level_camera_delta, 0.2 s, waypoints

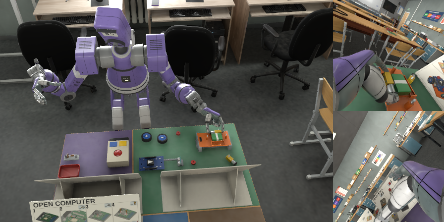R -566 1010 1161, 90 -3 -43, -43 2 -90, 96, tips 15 -12 123, 21 106 124, 4 106 125, -13 107 122. L 258 1302 1163, 6 51 -86, -100 0 -7, 39, tips 15 -11 125, 15 -84 126, 6 -45 63, -10 -43 56. Base. Camera 1363, -1 70 71, 100 1 0

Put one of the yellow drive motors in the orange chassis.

R500500500 L500500500500500500504t500503500i500497500m500500500r500500500 B500500500
